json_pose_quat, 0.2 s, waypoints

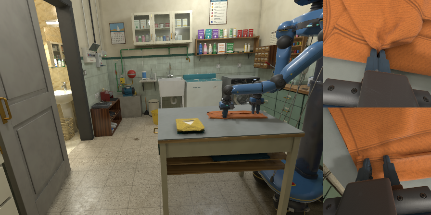R 350 -31 838, 0 0 -100, 100 -5 0, 25. L 625 55 840, 0 -25 -97, -100 1 0, 4. Base. Camera 1032 1379 1298, 7 -96 -27, -100 -6 -5
{"right": {"position": [0.350, -0.031, 0.838], "rotation": [0.002, 0.726, 0.688, 0.001], "gripper": 0.025}, "left": {"position": [0.625, 0.055, 0.840], "rotation": [0.088, 0.699, -0.704, 0.088], "gripper": 0.004}, "base": [0.000, 0.000, 0.000]}

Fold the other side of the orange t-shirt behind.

{"right": {"position": [0.350, -0.031, 0.841], "rotation": [0.001, 0.726, 0.688, 0.000]}, "left": {"position": [0.626, 0.055, 0.842], "gripper": 0.042}}
